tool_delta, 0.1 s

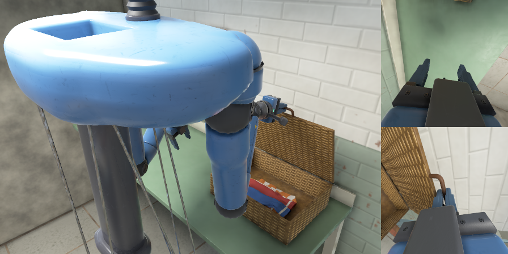R 351 493 1078, 71 24 66, 19 -97 16, 10. L -61 731 1232, 25 94 24, -68 34 -65, 71. Base. Camera 1772, -1 47 88, 100 3 0

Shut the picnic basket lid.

R499500497501500498497 L500500500 B500500500
